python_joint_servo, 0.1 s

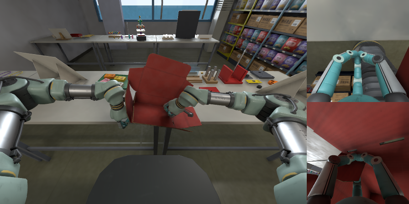R joints 83 38 -93 113 -140 76 116, 543 -95 21, 40 27 -87, -55 84 1, 0, tips 0 -9 144, 3 -1 142, -10 2 143. L joints 96 38 -105 114 -118 92 -13, 446 167 18, 0 0 -100, 49 -87 0, 0, tips 0 7 147, 7 -4 147, -6 -4 148. Torso joints 246. Base. Head 0 42. Camera 107 1 508, 74 0 -68, 0 -100 0
right.servo_j([1.451, 0.668, -1.616, 1.964, -2.437, 1.323, 2.024])
right.gripper.move(0.000)
right.move_thumb(0.000, -0.009, 0.144)
right.move_index(0.003, -0.001, 0.142)
right.move_middle(-0.010, 0.002, 0.143)
left.servo_j([1.679, 0.671, -1.840, 1.988, -2.055, 1.609, -0.230])
left.gripper.move(0.000)
left.move_thumb(0.000, 0.007, 0.147)
left.move_index(0.007, -0.004, 0.147)
left.move_middle(-0.006, -0.004, 0.148)
torso.move(0.246)
base.move(0.000, 0.000, 0.000)
head.move(0.000, 0.742)

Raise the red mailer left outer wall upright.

right.servo_j([1.436, 0.664, -1.624, 1.951, -2.436, 1.319, 2.024])
right.gripper.move(0.033)
right.move_thumb(0.000, 0.016, 0.126)
right.move_index(-0.027, -0.016, 0.113)
right.move_middle(0.023, -0.013, 0.115)
left.servo_j([1.687, 0.707, -1.850, 1.995, -2.055, 1.610, -0.260])
left.move_thumb(0.000, 0.002, 0.145)
left.move_index(0.001, -0.001, 0.144)
left.move_middle(0.000, -0.001, 0.144)
base.move(0.000, 0.000, -0.001)
